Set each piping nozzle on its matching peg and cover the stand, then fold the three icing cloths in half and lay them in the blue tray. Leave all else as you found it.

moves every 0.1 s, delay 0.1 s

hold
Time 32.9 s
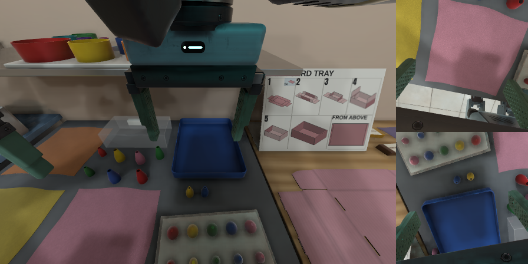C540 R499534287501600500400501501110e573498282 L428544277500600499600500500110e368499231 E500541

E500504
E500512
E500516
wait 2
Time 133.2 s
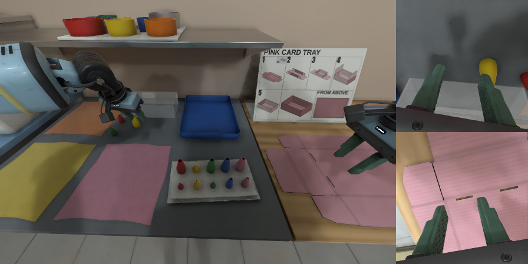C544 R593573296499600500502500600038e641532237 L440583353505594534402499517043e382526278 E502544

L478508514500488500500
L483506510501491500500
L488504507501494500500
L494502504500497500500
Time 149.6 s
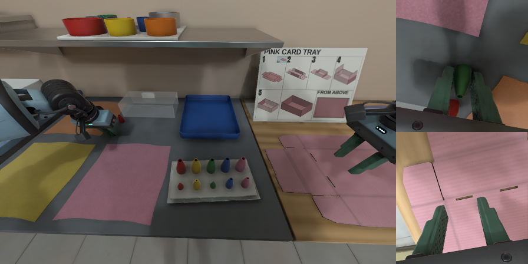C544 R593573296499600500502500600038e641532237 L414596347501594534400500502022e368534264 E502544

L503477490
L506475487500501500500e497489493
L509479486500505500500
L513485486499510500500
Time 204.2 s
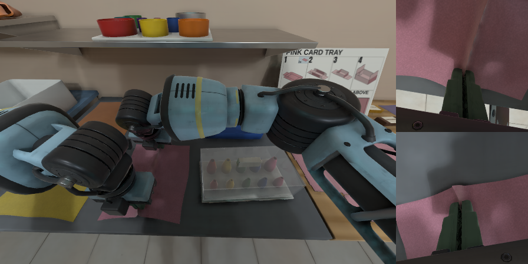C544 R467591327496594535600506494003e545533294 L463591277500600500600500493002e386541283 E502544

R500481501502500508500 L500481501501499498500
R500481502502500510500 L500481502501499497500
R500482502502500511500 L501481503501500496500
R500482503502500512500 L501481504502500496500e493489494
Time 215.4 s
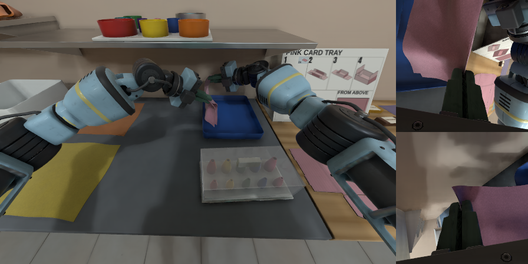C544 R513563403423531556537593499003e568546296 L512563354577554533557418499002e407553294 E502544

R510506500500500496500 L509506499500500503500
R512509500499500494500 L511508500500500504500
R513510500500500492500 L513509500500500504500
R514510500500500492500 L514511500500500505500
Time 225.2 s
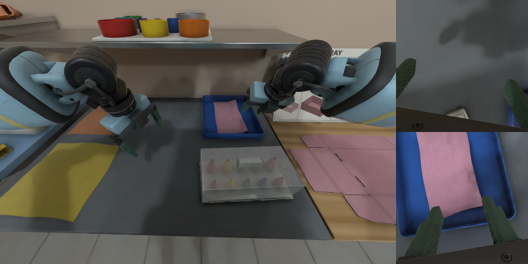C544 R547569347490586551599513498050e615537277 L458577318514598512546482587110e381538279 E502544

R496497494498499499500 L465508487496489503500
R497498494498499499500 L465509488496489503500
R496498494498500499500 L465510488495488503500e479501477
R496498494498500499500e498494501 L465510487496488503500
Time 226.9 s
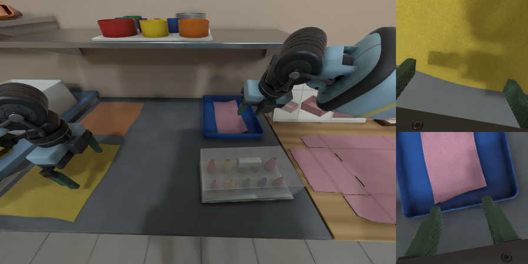C544 R542567341493589544600508498050e612533280 L417590303500600500502500600110e360543251 E502544

L500506499
L500508499500501500500
L500510499
L501510499500501500500
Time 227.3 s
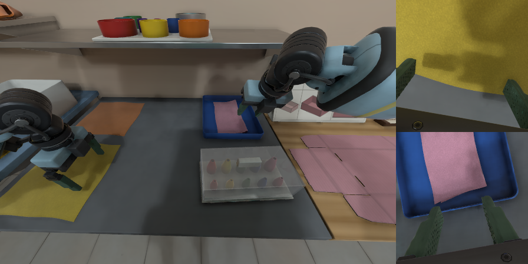C544 R542567341493589544600508498050e612533280 L418594303500600500503500600110e360544250 E502544

L501509499500501500500
L501507499
L500506499
L500504499500501500500
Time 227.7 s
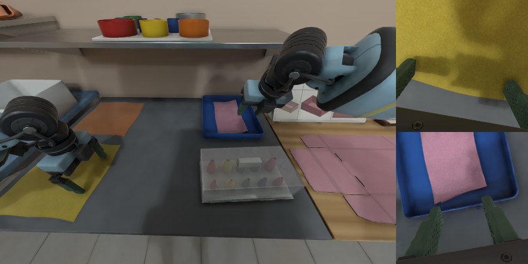C544 R542567341493589544600508498050e612533280 L418597302500600500504500600110e360545250 E502544

L500502500
hold
L500500500
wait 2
L500501500
L500502500
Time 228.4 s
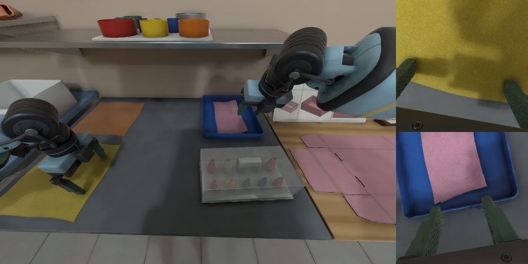C544 R542567341493589544600508498050e612533280 L418598302500600500505500600110e360545250 E502544

L500502500
L500502500
L500502500
L500503500
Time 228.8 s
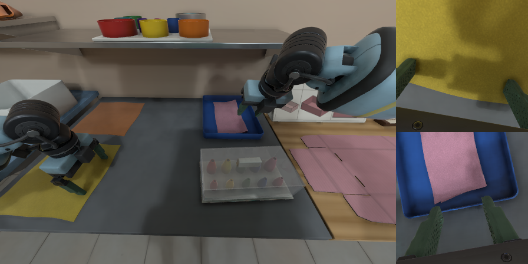C544 R542567341493589544600508498050e612533280 L418599302500600500505500600110e360545250 E502544

L503503500
L506503500
L512502500
L517502500
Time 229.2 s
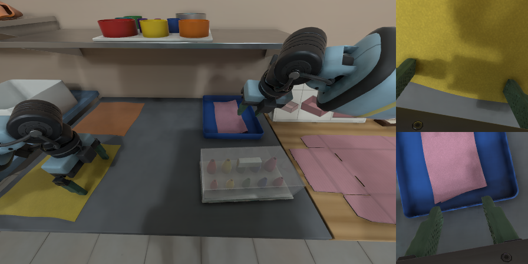C544 R542567341494589544600508498050e612533280 L420599302500600499505501600110e361545252 E502544

L521502501
L524502501
L524502501
L525502500
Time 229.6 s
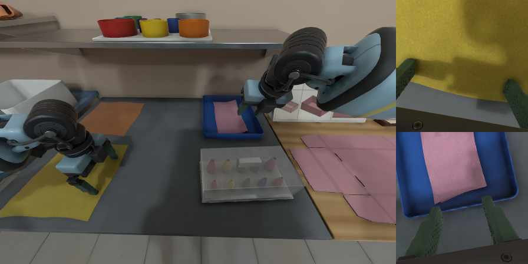C544 R542567341494589544600508498050e612533280 L429599302500600499505501600110e365546259 E502544

L525502500
L525502501
L525502501
L525502500
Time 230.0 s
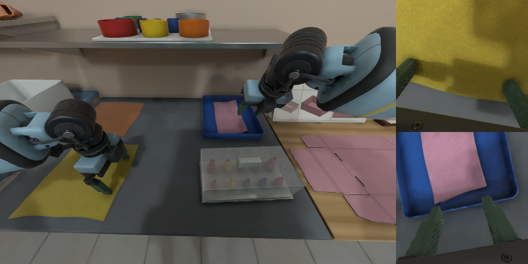C544 R542567341494589544600508498050e612533280 L439599302500600500505500600110e370547267 E502544

L525502500
L525502501
L525502501
L525502500
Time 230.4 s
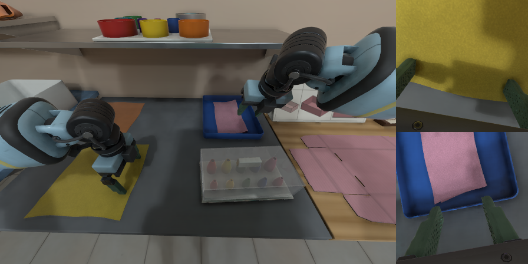C544 R542567341494589544600508498050e612533280 L449599303500600500505500600110e377548275 E502544

L525502500
L525502501
L525502501500499499500
L524502500
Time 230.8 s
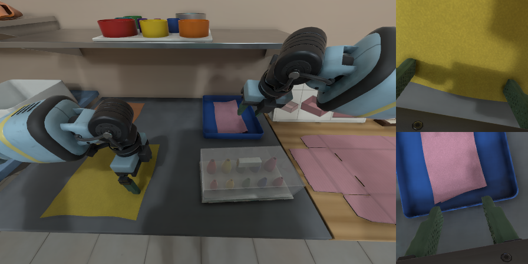C544 R542567341494589544600508498050e612533280 L459599303500600499505501600110e385549282 E502544

L524502500
L525502500
L525502500
L525502500
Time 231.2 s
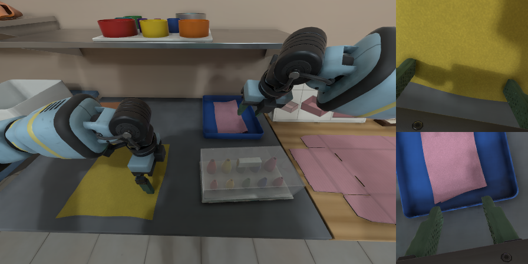C544 R542567341494589544600508498050e612533280 L469599303500600500504500600110e393550288 E502544

L525502501
L525502501
L525502500
L524502500
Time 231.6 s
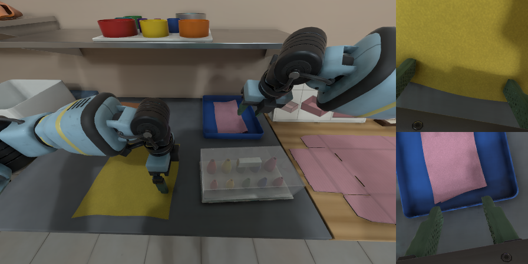C544 R542567341494589544600508498050e612533280 L479599303500600500504500600110e402550293 E502544

L522502500
L519502500
L515502500
L511502500
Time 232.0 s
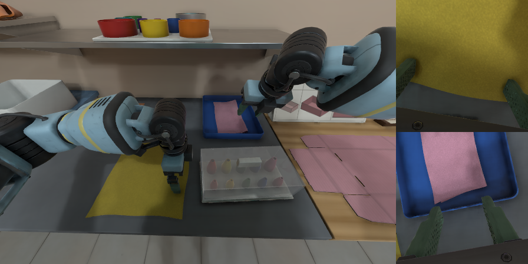C544 R542567341494589544600508498050e612533280 L487599303500600500504500600110e410550295 E502544

L507502500
hold
hold
hold
R498500500 L501496500500502500500
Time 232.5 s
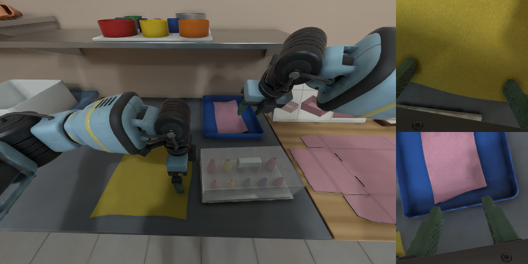C544 R542567341493589544600508498050e612533280 L488599303500600500505500600110e411551296 E502544

R496499499 L501491499500504500500
R495498498 L500488499500505499500
R496498498 L499488499500505499500
R498499499 L499493499
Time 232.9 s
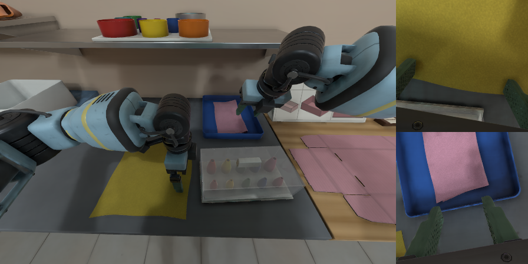C544 R540567340493589544600508498050e610532280 L488595302501600500511500599110e411548296 E502544

hold
L500500500
hold
R499500500 L499499500500501500460
R496500499499500500500 L497498499500503500460
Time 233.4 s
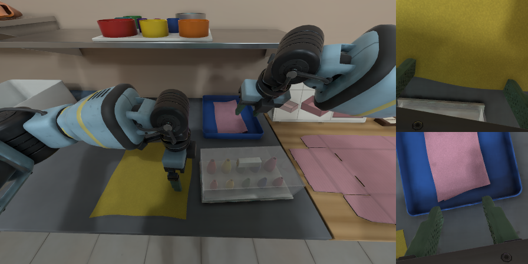C544 R540566340493589544600508498050e610532280 L488594302501600500512500599110e410548296 E502544

R492500499 L495498497500505500460
R486500498499500499500 L492497494500508500460
R482500497 L490496492501511500473
R479500496499500499500 L488495491501513501500
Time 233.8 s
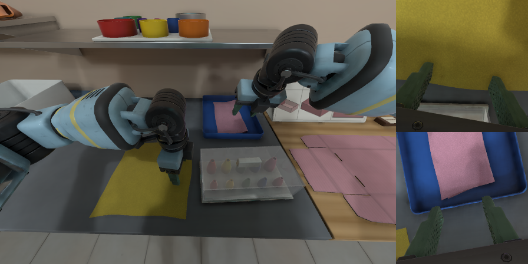C544 R535566339494590543600508498050e606532283 L485592300501600500522500598056e407547295 E502544

R477501496 L487495490500514501500
R476501496498500499500 L487495490499515500500
R476501496 L488496491500515500500
R476500496499499499500 L488497491500515500500
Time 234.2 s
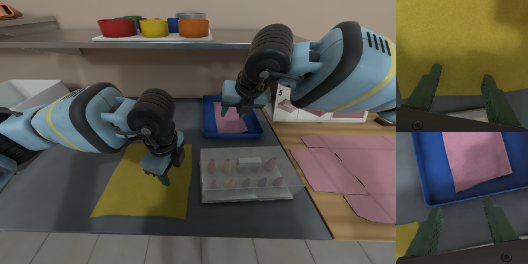C544 R525567338495591541600506498050e597531288 L480590296500600500543500590050e402547293 E502544

R476501496499499499500 L488497491500514500500
R475501496e479494507 L489498491500514501500
R475501496498500499500 L490498491500515501500
R475500496 L490498492500515500500
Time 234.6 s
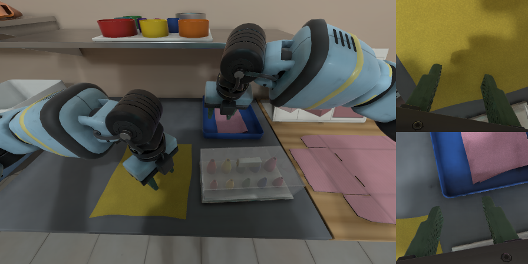C544 R515567336496592540600505498050e587528291 L475589292500600500562500578050e397546290 E502544

R475501496499500499500 L490499492500515500500
R475501496499500499500 L491500492500514500500
R474502496 L492500493500514500500e492497495
R473503496499500500500 L493501493500514500500
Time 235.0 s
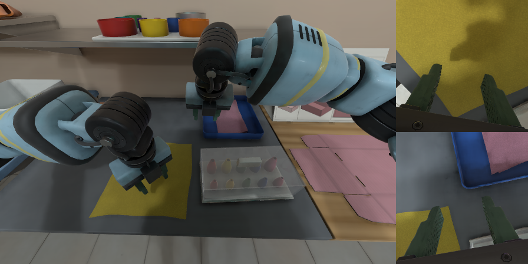C544 R503567334498593538600503498050e576527294 L470588289500600501578500562050e393546288 E502544

R471505496 L493501492500513501500
R469509495499500499500 L492502492500513501500
R469511495 L492502493500513500500
R468513496499500499500 L493503493499513500500
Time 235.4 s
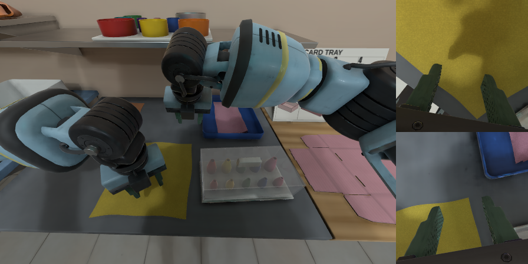C544 R490570332499593536600502498050e563528295 L467589285499600501589500545050e390546286 E502544

R468516496 L494504493499513500500
R470518496 L494504493500513500500
R472519495499500500500 L495504494500512500500
R474520496499500499500 L495505495500512500500
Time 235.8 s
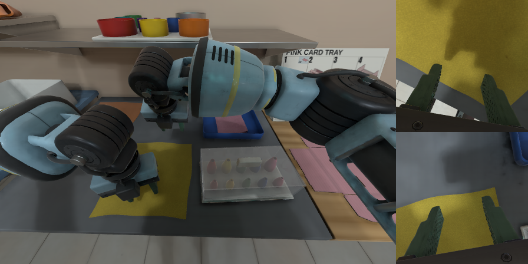C544 R477577331500594535600501498050e550532295 L464590282500600500597500526050e387548284 E502544

R476521497 L495506495500513500500
R480521497 L496507496500513500500
R485522497499500500500 L498507497500511500500
R489523498 L498508498500508501500
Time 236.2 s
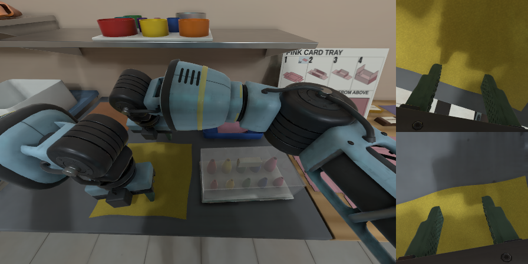C544 R467587329501594534600500498050e541537293 L462593280500600500600500507050e385550282 E502544

R492522499 L498509499500506501500
R496518499 L499508499500505500500
R497512499 L500506499
R499507500 L500503500500501500500
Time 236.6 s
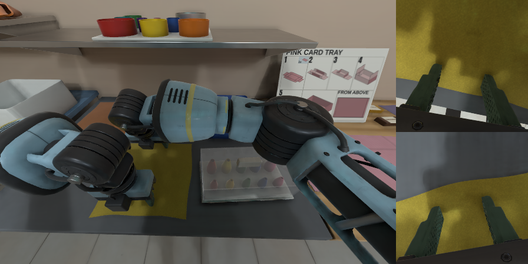C544 R464595329501594534600500498050e538541293 L462597280500600500600500498050e385552282 E502544

hold
hold
L500500500
hold
R500501500 L500502500
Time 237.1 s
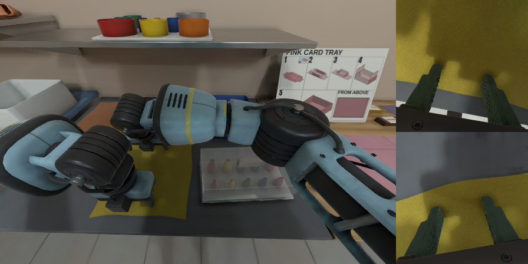C544 R464596329501594534600500498050e538542293 L462597280499600500600501497050e385552282 E502544

R500502501 L500503500
R500503501 L500503500
R500503501 L500502500
R500503501 L500502500
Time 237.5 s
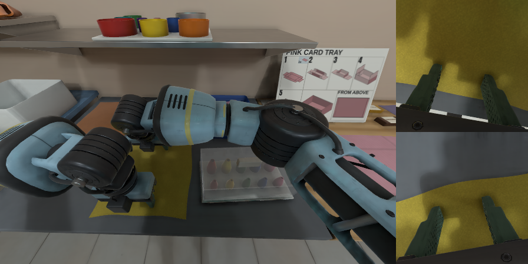C544 R464598329501594534600500498050e538542293 L462598280499600500600501497050e385553282 E502544

R500503501 L500503500
L500504500
hold
L500503500
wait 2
R500503501500500500497 L500503500500500500497
hold
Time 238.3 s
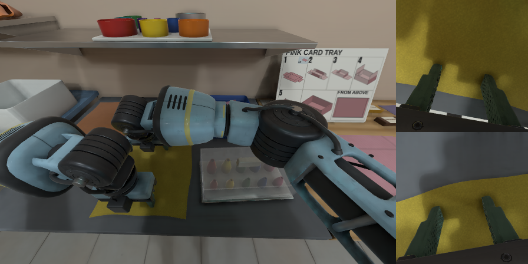C544 R464598329501594534600500498050e538543293 L462598280500600500600500497050e385553282 E502544

hold
R500503501500500500497 L500503500500500500497
hold
R500503501500500500497 L500503500500500500497
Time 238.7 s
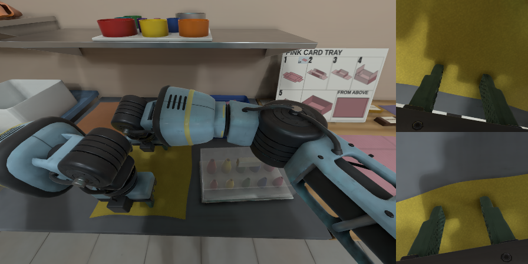C544 R464598329501594534600499498045e538543293 L462598280500600500600500497046e385553282 E502544

hold
R500503501500500501497 L500503500500500500497
hold
R499503501500500500497 L500502500500500500497
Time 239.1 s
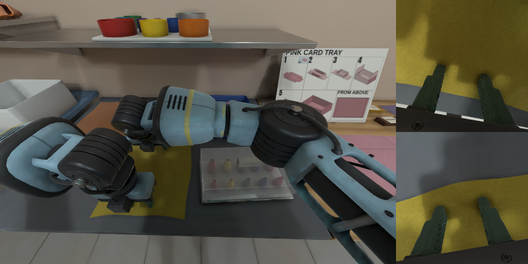C544 R464598329501594534600500497040e538543293 L462598280500600500600500498042e385553282 E502544

hold
R499503501500500500497 L499503500500501500497
hold
R500503501500500500497 L499503500500500500497
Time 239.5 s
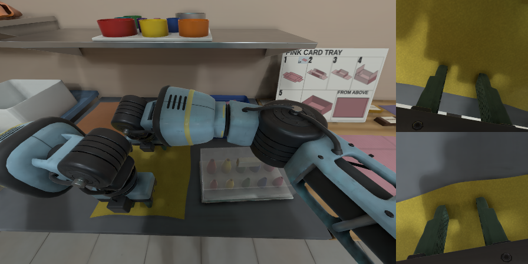C544 R464598329501594534600499497036e538543293 L462598280500600501600500497037e385553282 E502544

hold
R500503501500500500497 L500503500500500500497
hold
R500503501500500500497 L500503500500500500497
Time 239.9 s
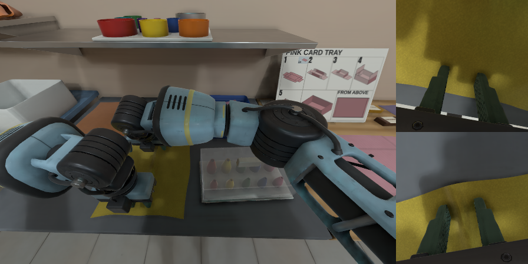C544 R464598329501594534600499497031e538542293 L462598280500600501600500497032e385553282 E502544

hold
R500503501500500500497 L500502500500500500497
hold
R500504501500500500497 L500503500500500500497
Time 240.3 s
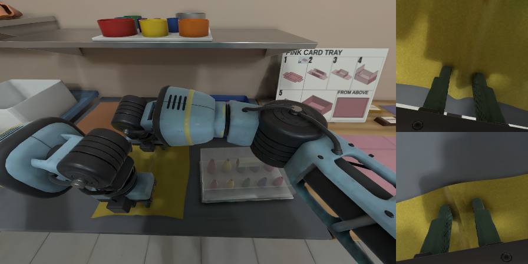C544 R464598329501594534600500497027e538542293 L462598280500600501600500497028e385553282 E502544

R500503501
R500503500499500500497 L500503500500500500497
hold
R500503501500500500497 L500503500500500500497
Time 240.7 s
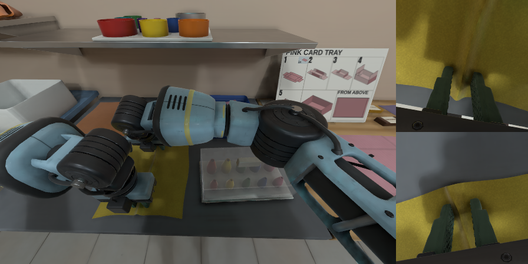C544 R464598329501594534600500497022e538543293 L462598280500600501600500497024e385553282 E502544

hold
R500503501500500500497 L500503501499500500497
hold
R500503501500500500497 L500503500500500500497
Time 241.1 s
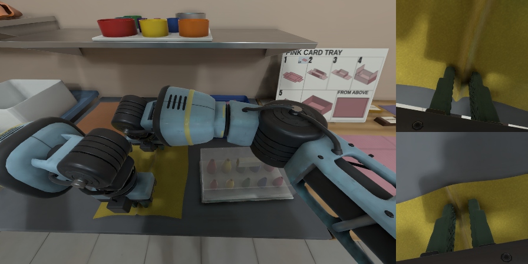C544 R464598329501594534600500497018e538543293 L462598280500600500600500497019e385553282 E502544

hold
R500504500500500500497 L500502500500500500497
hold
R500503500500500500497 L500503500500500500497
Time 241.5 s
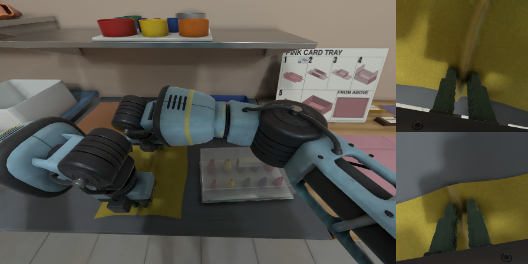C544 R464598329501594535600500497013e538542293 L462598280500600500600500498015e385553282 E502544

hold
R499503501499500500497 L499503500500500500497
hold
R500503501500500500497 L500503500500501500497
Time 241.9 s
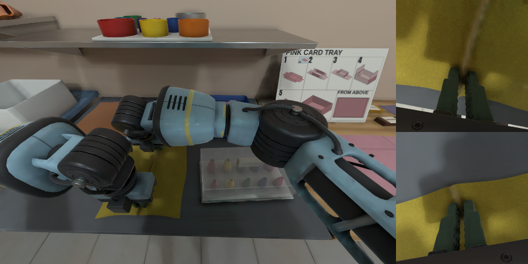C544 R464598329501594534600500497007e538543293 L462598280500600500600500498010e384553282 E502544

hold
L500503500500500500497
R500504501
hold
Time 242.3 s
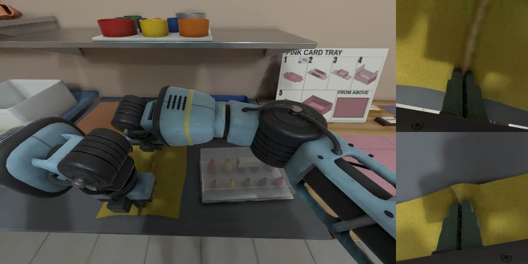C544 R464598329501594534600500497002e538543293 L462598280500600501600500497002e385553282 E502544

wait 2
R501503500 L500503500500500500507
hold
R500504501
hold
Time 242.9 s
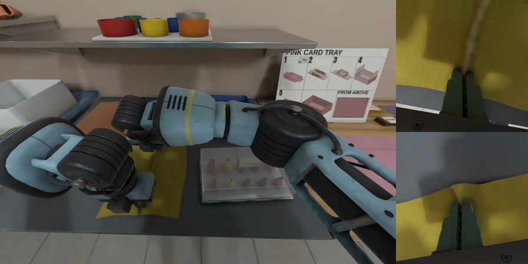C544 R464598329501594534600500497002e538543293 L462598280500600501600500497002e385553282 E502544

hold
R501503500
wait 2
R500499500500500501500 L500498500500500500490
R500494500500500502500 L500493500
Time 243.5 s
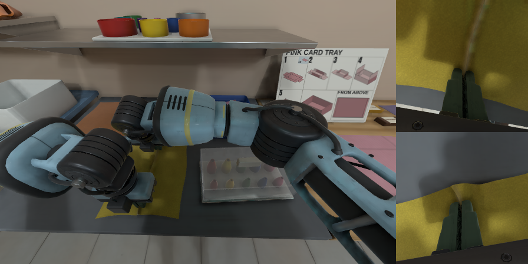C544 R464598329501594535600500497002e538542293 L462598280500600500600500497002e385553282 E502544

R500487500500500503500 L500486500
R500482500501501504500 L500481500
R500480500501501505500 L500479500499501500500
R500478500501500507500 L500478501
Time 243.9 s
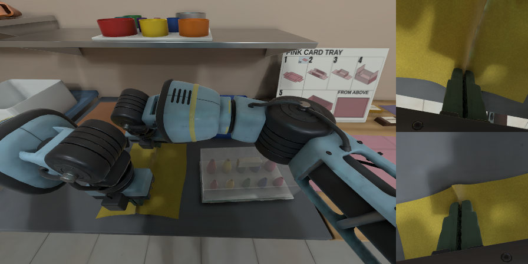C544 R464591329496593535600505496002e541539294 L462592280500600501600500497002e385549282 E502544

R500477500501500510500 L500477502500500498500
R501476502502501512500 L501476502502500496500
R501475503502501513500 L501475502502500496500
R501475503502501513500 L501474503502500496500
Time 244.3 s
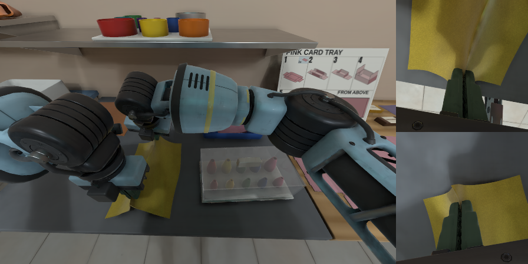C544 R464581329482591538598521496002e550537295 L462581280504600502600496496002e384544282 E502544

R501476505502500513500 L501475505502500495500e494486495
R501477506502500513500 L501476506502500495500
R501479506502501513500 L501478506502499496500
R502481507502501513500 L501481506502500496500
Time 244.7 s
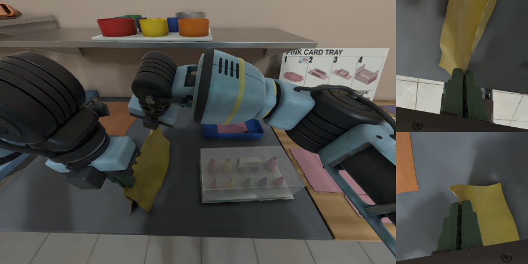C544 R464570332465584541592540496002e559537296 L462570283511599505599490497002e382538280 E502544

R502485508502500513500 L502485507502500496500
R502489509502500513500 L502489509502500495500
R502494510502501512500 L502494510502499494500
R503497512502502511500 L502497512503498492500
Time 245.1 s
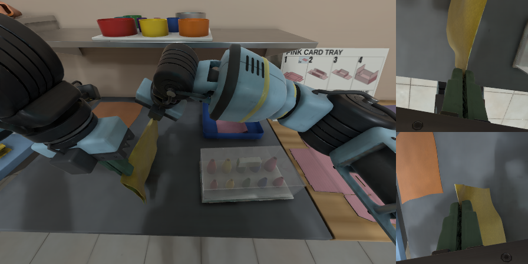C544 R465564335450575544582557497002e567542296 L463564286517598508598483496002e380538278 E502544

R504498516502502511500 L503498516503499490500
R505498520502502511500 L505498520503499490500
R506499524503502511500e513512498 L506499524504498490500
R507499527503502511500 L507499526504498490500
